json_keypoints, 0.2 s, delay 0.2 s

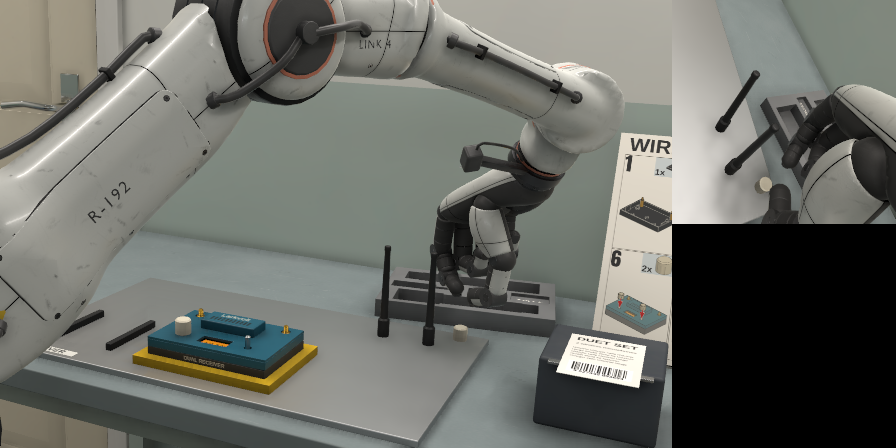R 708 -281 60, -1 0 -100, 78 63 -1, 9, tips 25 45 155, 25 89 156, 9 62 105, -14 57 94, -30 55 85. Base. Camera -298 -369 396, 94 25 -24, 26 -96 4
{"arm": {"points": [709.5, -281.4, 179.8, 696.8, -290.4, 59.9, 719.5, -271.9, 59.7], "thumb": [24.7, 44.6, 154.7], "index": [25.3, 88.7, 156.2], "middle": [9.3, 61.6, 105.0], "ring": [-14.3, 56.8, 93.8], "little": [-30.0, 55.0, 84.7]}, "base": [0.0, 0.0, 0.000]}

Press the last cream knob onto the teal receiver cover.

{"arm": {"points": [709.4, -280.5, 153.0, 696.9, -290.0, 33.1, 718.8, -270.4, 32.9], "thumb": [24.8, 44.5, 154.7], "index": [25.3, 88.8, 156.1], "middle": [9.2, 62.1, 104.5], "ring": [-14.5, 56.8, 93.6], "little": [-29.5, 55.0, 84.9]}}
